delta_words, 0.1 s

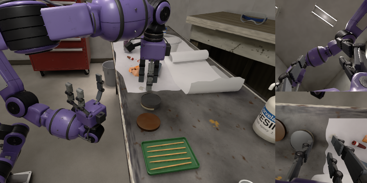R 59 328 551, 0 100 0, 0 0 100, 49. L -156 308 487, 0 -100 0, -57 0 -82, 94. Camera 1169, 3 56 83, 100 -5 0

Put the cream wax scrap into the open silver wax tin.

R left 6 down 2 away 36 ccw 20 close 23 L right 0 tipaway 0
